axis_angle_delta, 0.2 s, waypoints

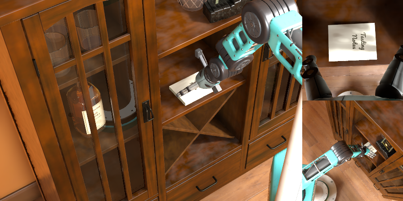R 517 437 54, 41 40 -82, 71 -70 2, 106, tips 0 -77 113, 19 86 109, 0 84 110, -19 86 109. Camera -623 275 1224, 65 19 -73, 22 -97 -5

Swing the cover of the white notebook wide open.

position: 0.4 0.5 -1.4; rotation: 0.71 -0.71 0.01 0.8; thumb: 0.0 0.1 0.0; index: 0.0 0.1 -0.1; middle: 0.0 0.0 -0.1; ring: 0.0 0.1 -0.1
